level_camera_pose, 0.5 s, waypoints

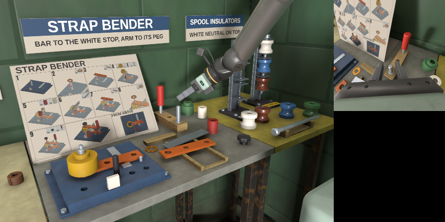R 52 267 926, -74 61 30, 38 0 93, 33. Camera 404, -1 33 94, 100 2 0
R513567481426561530538500593033

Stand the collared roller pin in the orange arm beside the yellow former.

R509580484426560530538500592033
